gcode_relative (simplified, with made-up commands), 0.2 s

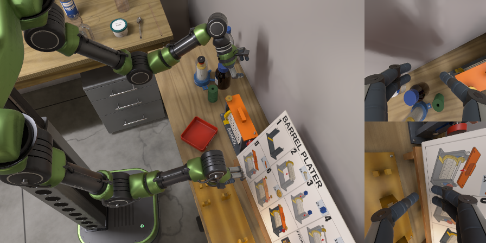R 647 -174 122, 63 12 -77, 75 14 64, 23, tips 0 -21 145, 12 20 146, -12 19 147. L 736 242 255, 54 13 -83, -30 -89 -33, 53, tips 0 36 145, 12 -34 147, -12 -34 147. Base. Camera 492 -590 1356, -2 49 -87, 99 -9 -7

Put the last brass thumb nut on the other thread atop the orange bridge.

T1 G91 G1 X0.0 Y0.0 Z0.0 A0.0 B0.0 C0.0 S23.3
T2 G91 G1 X3.0 Y28.4 Z13.9 A6.2 B-5.1 C-3.6 S53.2
